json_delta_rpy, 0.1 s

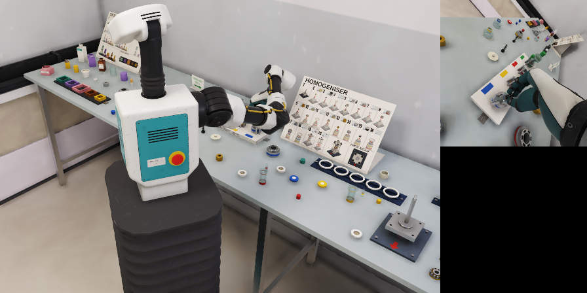R 455 -559 99, 0 0 -100, 71 71 0, 5, tips 14 37 125, 24 57 126, 6 57 126, -10 41 61, -21 40 55. Base. Camera -1029 191 1017, 78 -30 -55, -35 -94 2

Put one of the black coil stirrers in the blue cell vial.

{"arm": {"position": {"x": 0.1, "y": 0.0, "z": 2.2}, "grip": 0.12, "thumb": {"thumb_x": 0.1, "thumb_y": -2.3, "thumb_z": 0.2}, "index": {"index_x": 0.2, "index_y": 2.6, "index_z": 0.6}, "middle": {"middle_x": 0.0, "middle_y": 2.4, "middle_z": 0.5}}}
